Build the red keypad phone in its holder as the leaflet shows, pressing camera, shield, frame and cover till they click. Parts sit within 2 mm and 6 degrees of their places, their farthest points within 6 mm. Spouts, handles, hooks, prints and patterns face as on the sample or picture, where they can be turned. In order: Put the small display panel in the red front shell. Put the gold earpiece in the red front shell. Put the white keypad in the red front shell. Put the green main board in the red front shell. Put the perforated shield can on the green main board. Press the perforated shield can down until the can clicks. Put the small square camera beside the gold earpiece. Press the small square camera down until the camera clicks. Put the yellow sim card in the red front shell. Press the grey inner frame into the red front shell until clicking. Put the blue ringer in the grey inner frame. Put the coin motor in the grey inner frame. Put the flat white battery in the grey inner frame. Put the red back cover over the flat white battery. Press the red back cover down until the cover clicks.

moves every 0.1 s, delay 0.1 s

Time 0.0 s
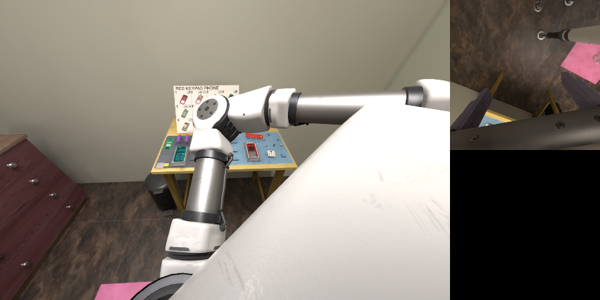C542 R571574285501600500426501432110e495544326 E457542

hold
B502499497
B509498488
B517496476
B526494464
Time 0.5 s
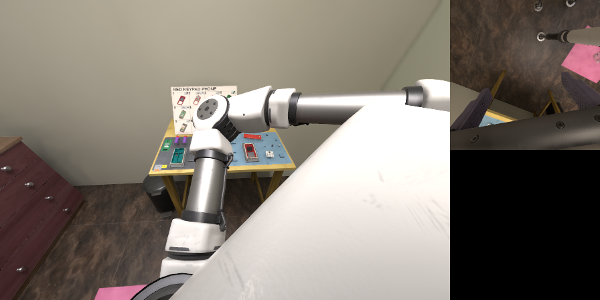C542 R571574285501600500426501432110e494544325 E457542

B533491454
B540489445
B545487437
B549485431
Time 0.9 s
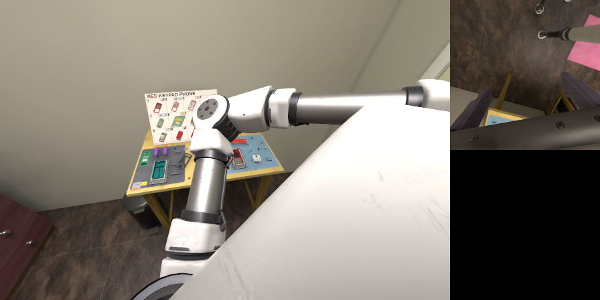C542 R571574285501600500426501432110e493544323 E457542

B552484427
B553484425
B553484425
B551485427
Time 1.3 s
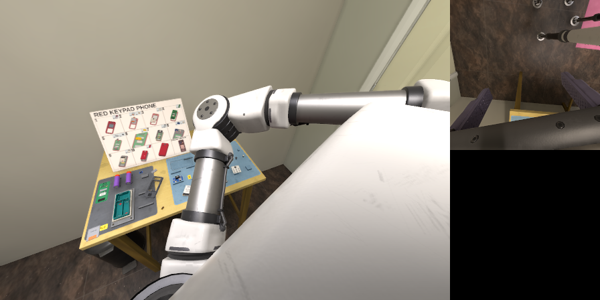C542 R571574285501600500426501432110e493544322 E457542

B549486431
B545487437
B540488445
B533491453
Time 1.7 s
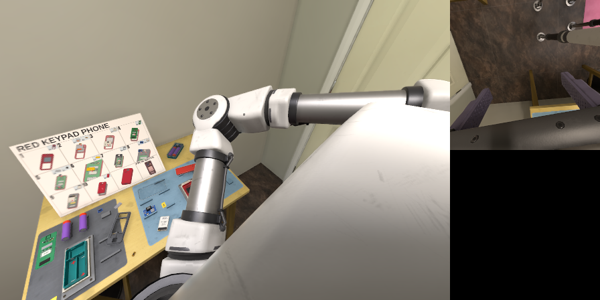C542 R571574285501600500426501432110e493544323 E457542

B526493463
B518496475
B509498487
hold
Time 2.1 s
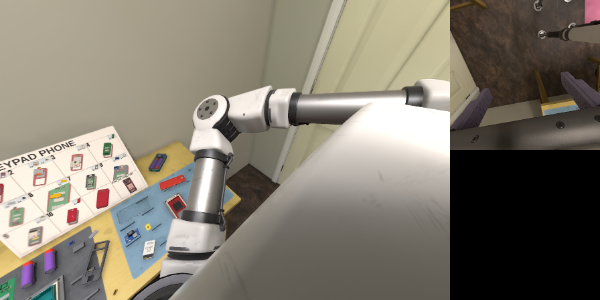C542 R571574285501600500426500432110e494544325 E457542

hold
hold
hold
hold
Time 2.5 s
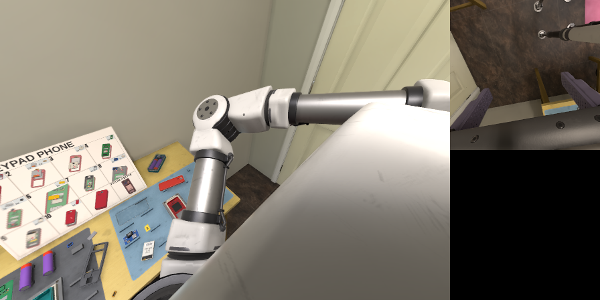C542 R571574285501600500426501432110e495544326 E457542

hold
E502500
E518501
E547501
E581502
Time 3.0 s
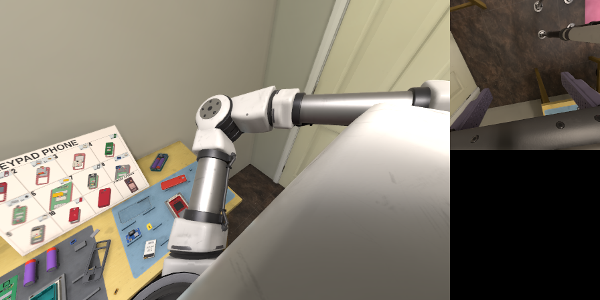C542 R573574282501600500424501435110e498544326 E460542

E608503
E620504
E614504
E591503
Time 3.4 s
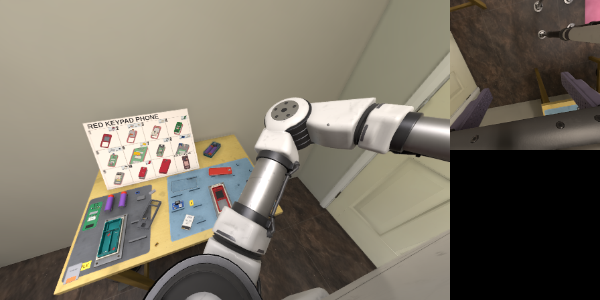C542 R589574245501600499403501474110e540543317 E485543

E557502
hold
hold
hold
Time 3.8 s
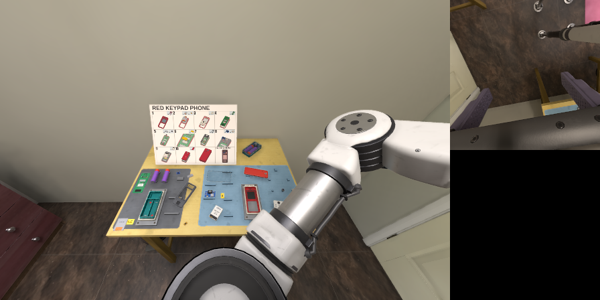C543 R590574222501600499400501499110e560543304 E500543

hold
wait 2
R498501503500499500460
R495502508500498500460
R489506520500496500460
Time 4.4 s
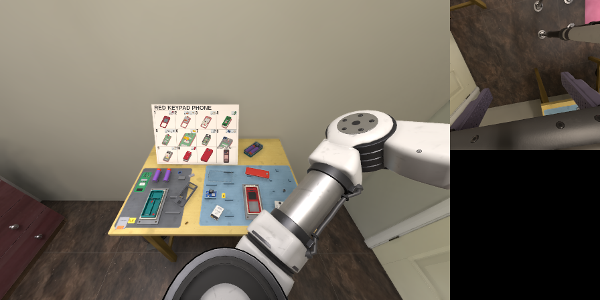C543 R589574222501600499400501499110e560543304 E500543

R482510532500494500500
R475513541500492500500
R471514546500490501460e448504539
R470515548500490501473e441504537
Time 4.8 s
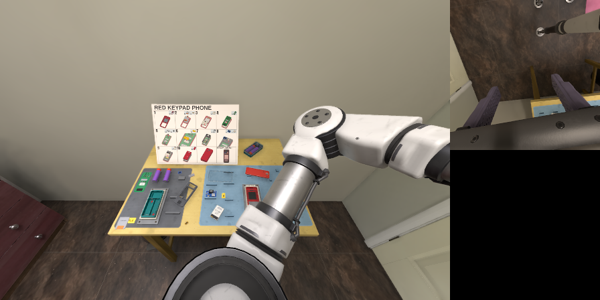C543 R581579237501600499401501489074e550547315 E500543

R469515548500490500500e435505533
R468516548500490501500e431507528
R467516547500489501500e424504521
R467515546500489501500e423506514
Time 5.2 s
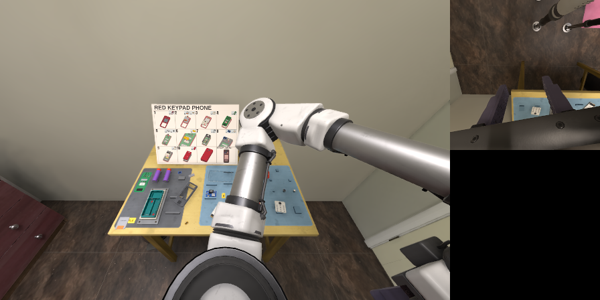C543 R567586258501600499403501474054e522549330 E500543

R466515546501490500500e421507506
R465515545501490500500e420509499
R464515544500490501500e418506489
R464515544500490501500e421510483
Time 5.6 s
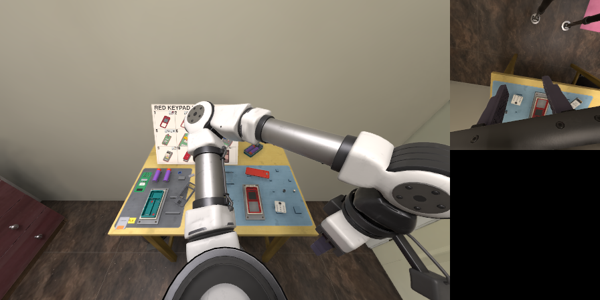C543 R552593278501600500409501459054e487553334 E500543

R463515543500489500500e425509474
R462515542500489500500e431513470
R460516541501490501500e434506462
R459516539501490501500e442511461
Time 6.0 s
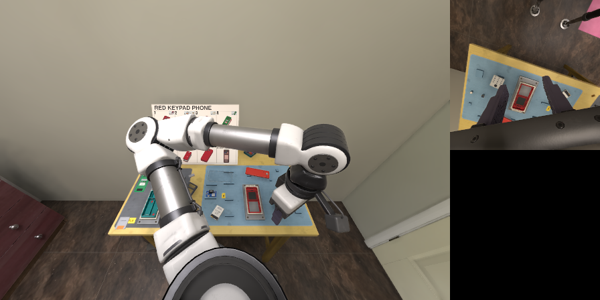C543 R536599297501600499416500445054e454558324 E500543

R458515538500490500500e449509457
R457515537500490500500e455506455
R456515536501489500500e462510457
R454515533501489500500
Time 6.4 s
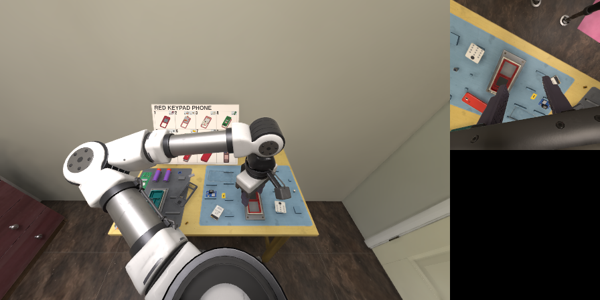C543 R518606313501600499426500433054e431562305 E500543

R452515531500490501500e472509459
R451516528500490501500e476499457
R450515526501489501500e480503460
R448515522501489500500e483512462
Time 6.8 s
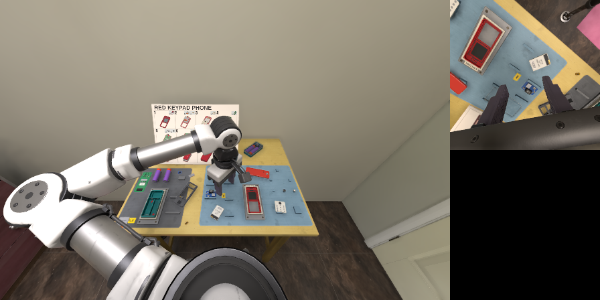C543 R497613326501600499437500422054e418566287 E500543

R446516519500490500500
R445516514500490501500
R445515510501490501500
R445515505501490501500
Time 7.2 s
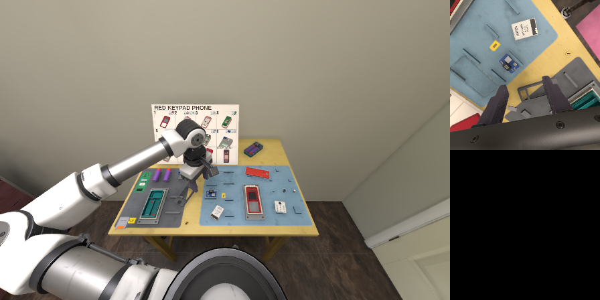C543 R473620334501600500450500414054e411571271 E500543

R444515500500490500500
R444516495500489500500
R444516491500489501500
R445515486500490501500
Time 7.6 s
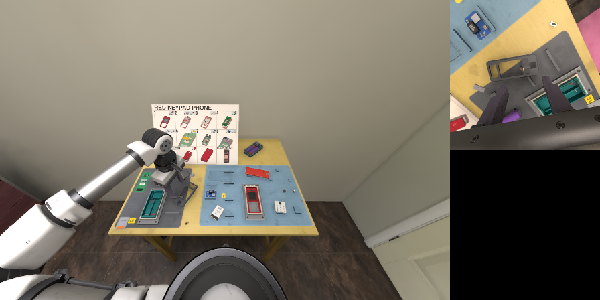C543 R448627333501600500464500407054e408576254 E500543

R447515482500490500500
R449516478500490500500
R450515475500490501500e504510463
R451515472500490501500
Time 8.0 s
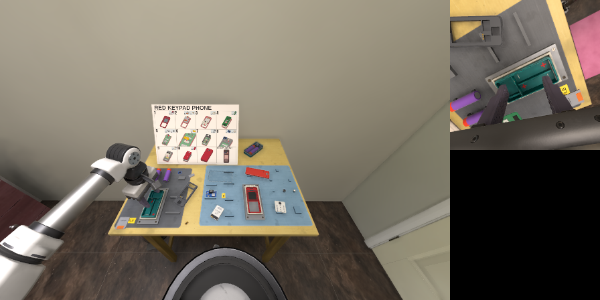C543 R425633325501600500479500402054e409579238 E500543

R454515470500490501500
R459513471500491501500
R466512474500492500500
R479508483500495500500
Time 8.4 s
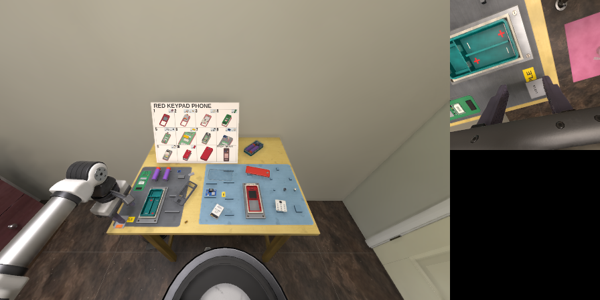C543 R406637312500600500493500400054e411581223 E500543

R490503492500497500500
R496501497
hold
hold
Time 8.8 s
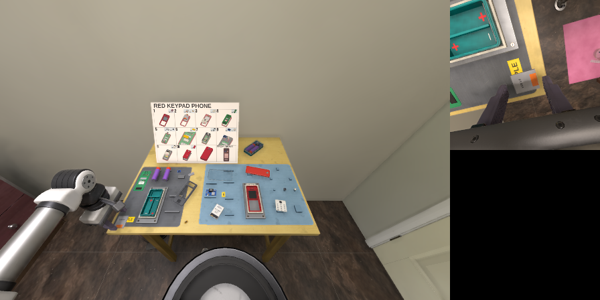C543 R401639309501600500497500400054e413582219 E500543

hold
R499502500500499501500
R498504501500497501500
R498506501500496500500
R499506501500496500500
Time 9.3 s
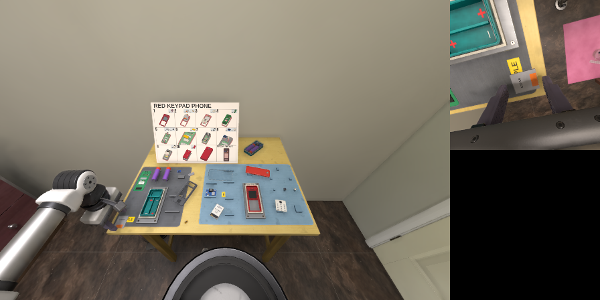C543 R401640309500600500500500400054e413582219 E500543

R499508500
R500509500
R500508500
R500505500
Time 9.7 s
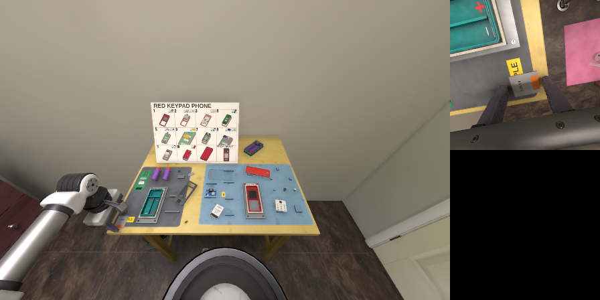C543 R401643309500600500502500400054e413584219 E500543

hold
hold
R500500500500500500487
hold
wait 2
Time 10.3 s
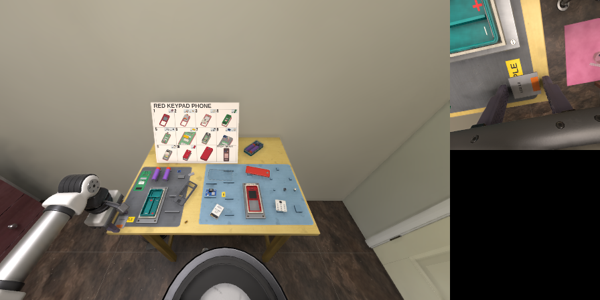C543 R401644309500600500502500400054e413584219 E500543

hold
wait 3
R500498500
R501494500
R504487501
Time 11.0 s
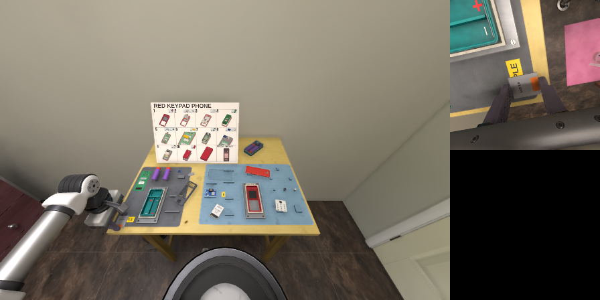C543 R401644309500600500502500400043e413584219 E500543

R508480502
R521477505
R535478507
R545484509
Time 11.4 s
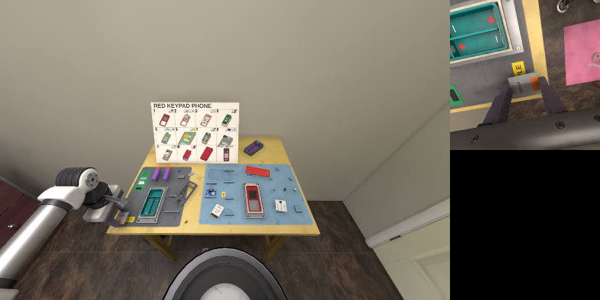C543 R405636310499600500502500400043e413580219 E500543

R551491511
R555497512
R555499512e494503524
R555500511e494504528
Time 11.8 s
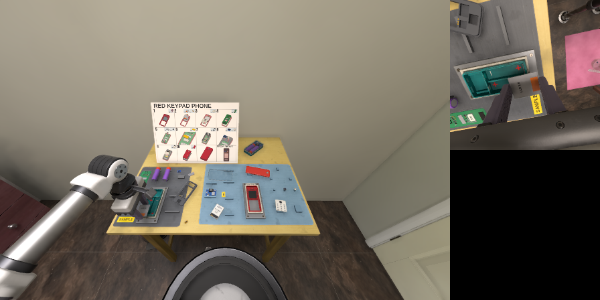C543 R427632314499600500502500400043e411577225 E500543

R555500512500501499500e494500532
R554500512e495498538
R554500511
R555501511500500500500
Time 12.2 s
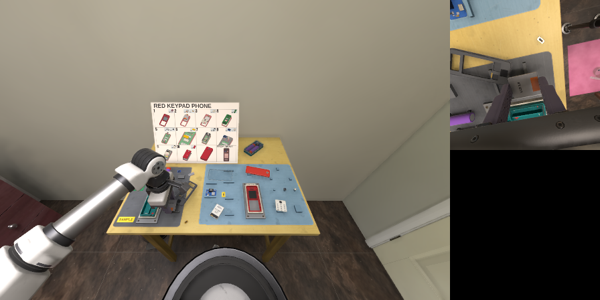C543 R451632319500600500502500400043e408577239 E500543

R555501512
R554500512500501500500
R554499512
R554499511
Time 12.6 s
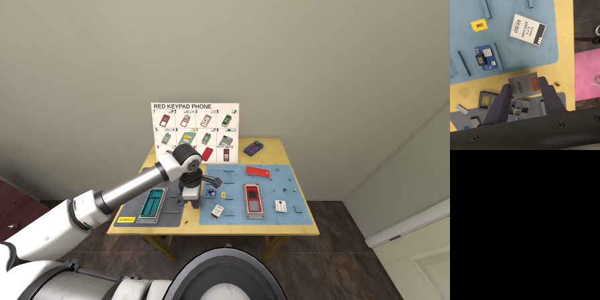C543 R475633324499600500501500400043e409576262 E500543

R554500511
R554502512
R555503512500501500500
R555507512e536503557
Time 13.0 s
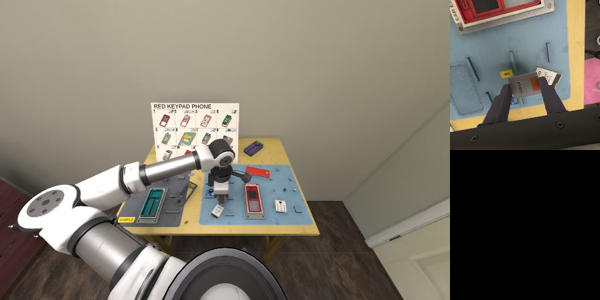C543 R499633329499600500501500400043e418575289 E500543

R553510512e537508551
R547512511
R540511509
R526509505
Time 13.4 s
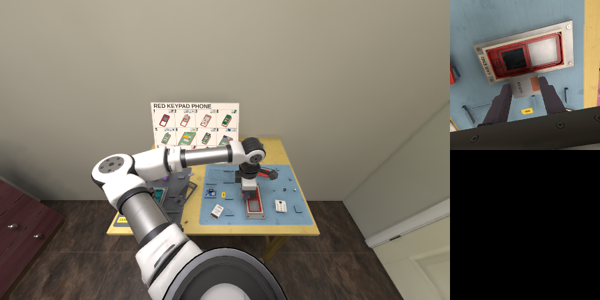C543 R521636334499600500500500400043e434576311 E500543

R513504503
R505501501
hold
hold
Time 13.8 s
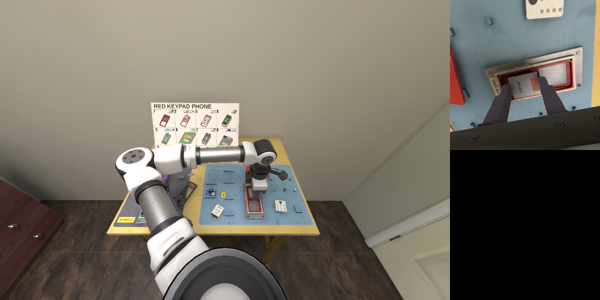C543 R529639335499600500500500400043e441578317 E500543

hold
R499502501
R498503501501500499500
R498505501
R499506500500500499500
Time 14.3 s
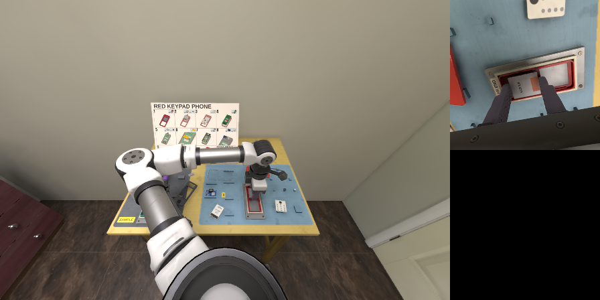C543 R529640336500600500500500400043e440578317 E500543

R500506500
R500504500500500500505
hold
hold
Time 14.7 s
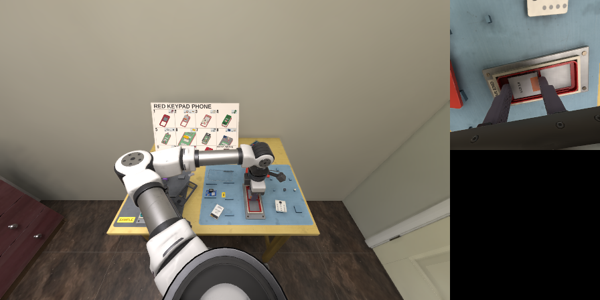C543 R529642336501600501500501400043e440579316 E500543

hold
hold
hold
R500498500
R500496500
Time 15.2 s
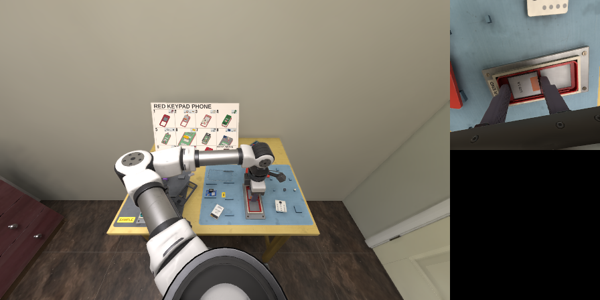C543 R529642336501600501500501400048e440579316 E500543

R499490500
R497485500500499500473
R488483497500496500500
R477484495500493500500
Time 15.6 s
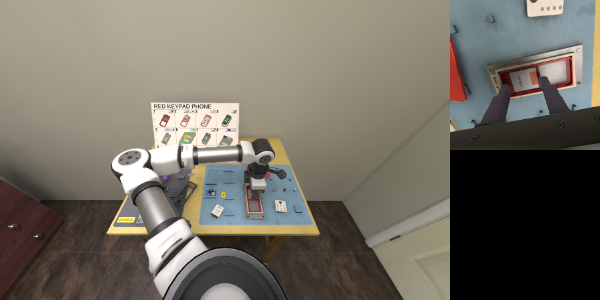C543 R528637336501600500501500400048e439577316 E500543

R465488491500490500500
R456493488499487500500e465501460
R451498485499486500500
R451500483500486501500
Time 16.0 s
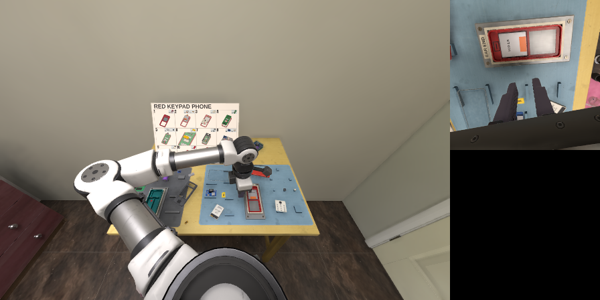C543 R511633332501600500518500402021e427575303 E500543

R452500481500485501500
R452500480499485500500
R453501479499485500500
R454503477500485501500e483503436
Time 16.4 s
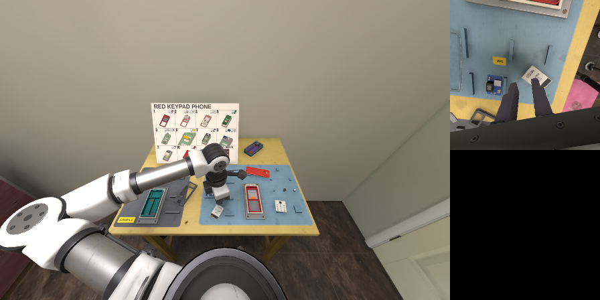C543 R490633323501600500539500408021e414576279 E500543

R455507476500486501500e488508435
R456510475499486500500
R461511476499487500500
R468512479500489501500
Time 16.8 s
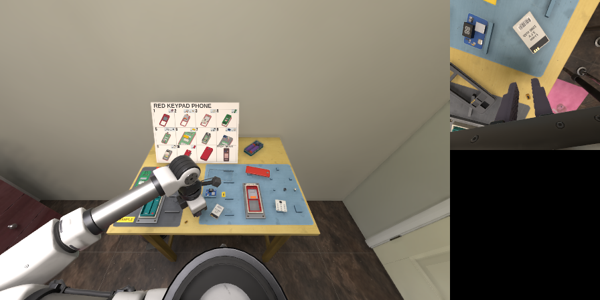C543 R470635313501600500558500419021e408577250 E500543

R479508486500493501500
R490504493500496500500
R497502498
R499501499
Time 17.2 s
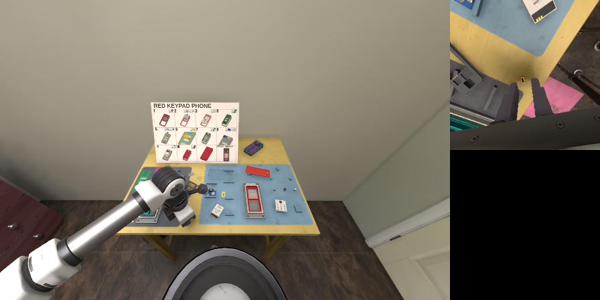C543 R462638308500600501566500424021e409579235 E500543

hold
hold
hold
R500500501500504500500
R500500501500509500500
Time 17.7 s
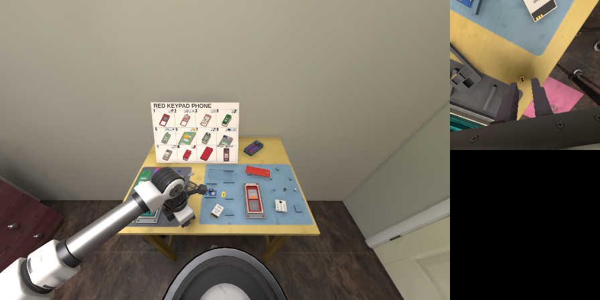C543 R462638307500600500565500424021e409579234 E500543

R499499501500521500500
R499499501500534500500
R499499502500545500500
R498500502500552500500e500501503
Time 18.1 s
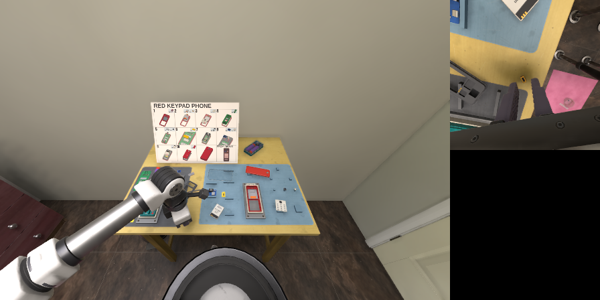C543 R462638308500600500539500408021e409578234 E500543

R498502502500555500500
R499504502500554500500
R499505502501549500500
R499505502501542500500
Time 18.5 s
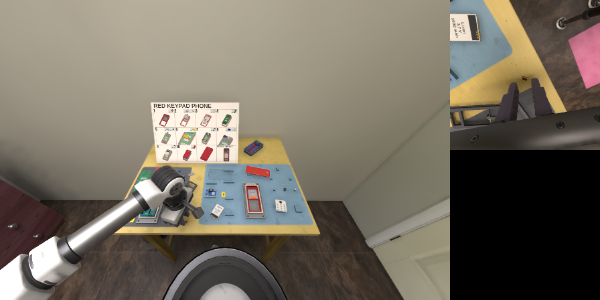C543 R462639309500600500462500407021e409578235 E500543

R499504501500528500500
R499502501500514500500
R500503500500505500500
R500504500
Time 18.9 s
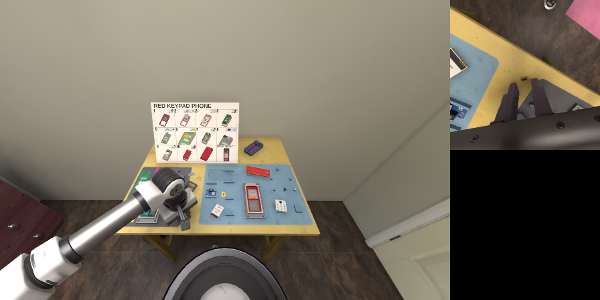C543 R461641309500600501426500432021e409578235 E500543

R500507500
R500508500e500509499
R500507500e500506500
R500505500500500500489e500504500
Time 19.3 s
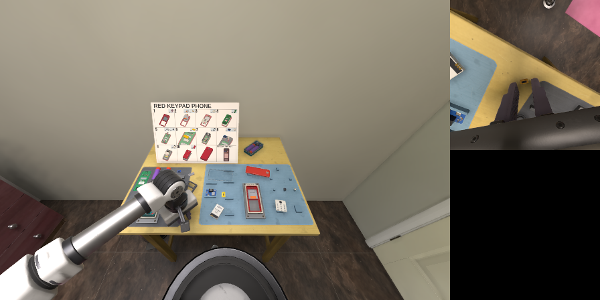C543 R461644309500600501426500433021e409580235 E500543

Re500503500
hold
hold
hold
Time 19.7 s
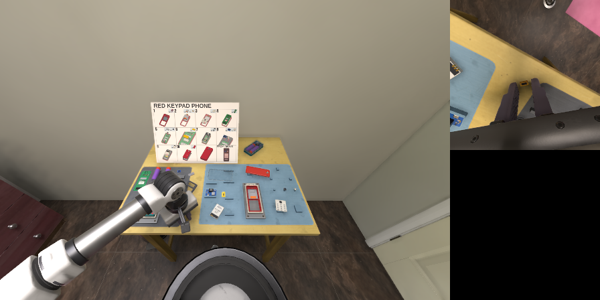C543 R461645309500600501426500433020e409581235 E500543

hold
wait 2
R500498500
R501494500
R503487501500497500500
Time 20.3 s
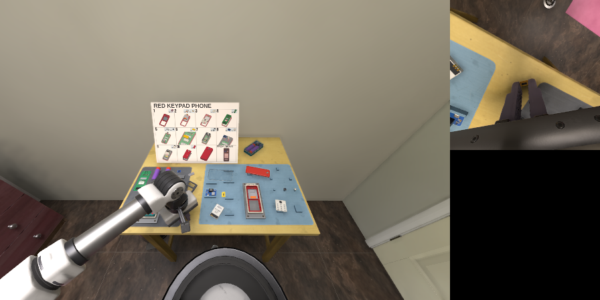C543 R461644309500600501426500433012e409581235 E500543

R507480504500493500500
R518477509500482500500
R529478514499470501500
R537485519499461501500
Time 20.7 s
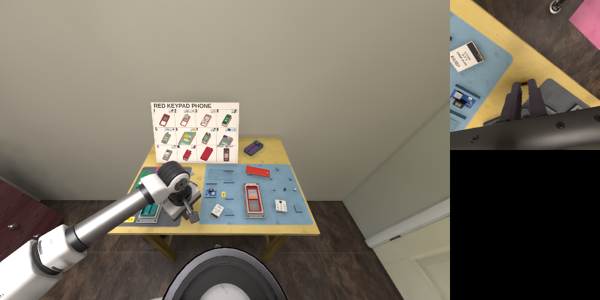C543 R467635312499600501440500420012e408577240 E500543

R542492522500455500500
R545497522500452500500
R546500522500452500500
R546501522500452500500
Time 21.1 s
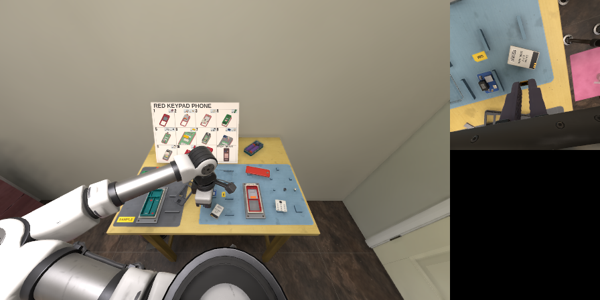C543 R485632321499600499502500400012e410572267 E500543

R546500523501452500500
R545501523501452500500e526499554
R545503522501452499500e530501550
R546507522501452499500
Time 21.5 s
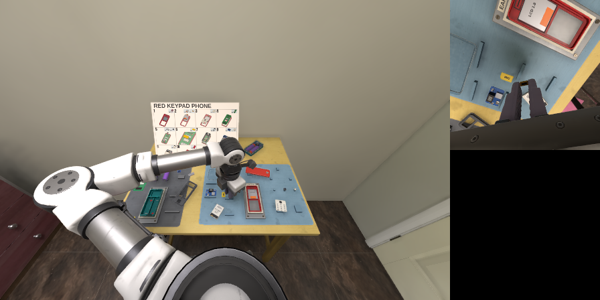C543 R506633331500600499567500426012e421569293 E500543

R545510522501453500500
R540512520501458500500
R533512517501464500500
R522508511501476500500
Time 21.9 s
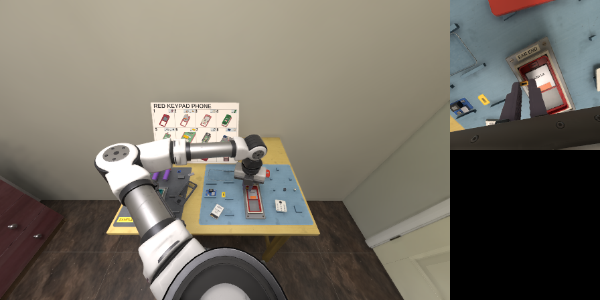C543 R524637340500600500598500482012e436569312 E500543

R511504506501488500500
R504502502501495500500
hold
hold
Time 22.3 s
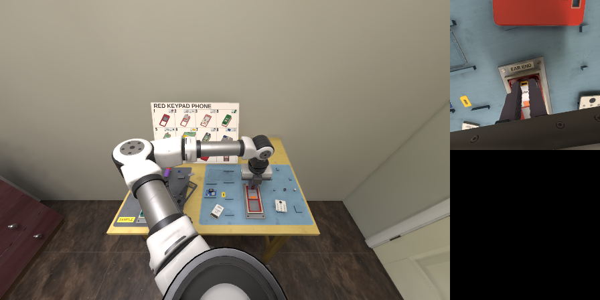C543 R529639342500600501600500500012e442570318 E500543

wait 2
R500501500
R500503500
R500504500
R500505500
